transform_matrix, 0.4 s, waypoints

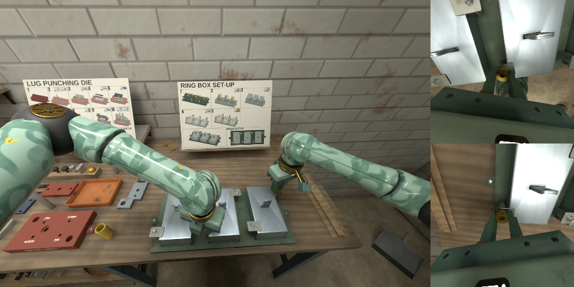R 435 -254 85, 1 0 -100, -29 96 0, 24. L 311 22 80, 0 1 -100, -38 -93 -1, 24. Base. Camera 138 -4 571, 75 -4 -65, -5 -100 0
right matrix: -0.956 -0.295 0.007 0.435 -0.295 0.956 0.004 -0.254 -0.008 0.002 -1.000 0.085; gripper: 0.024
left matrix: 0.927 -0.376 0.005 0.311 -0.376 -0.927 0.008 0.022 0.002 -0.009 -1.000 0.080; gripper: 0.024
base: 0.000 0.000 0.000

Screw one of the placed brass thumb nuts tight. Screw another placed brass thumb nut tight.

right matrix: -0.956 -0.294 0.008 0.435 -0.294 0.956 0.003 -0.254 -0.008 0.000 -1.000 0.086; gripper: 0.000
left matrix: 0.879 -0.476 0.005 0.311 -0.476 -0.879 0.007 0.022 0.001 -0.009 -1.000 0.081; gripper: 0.000
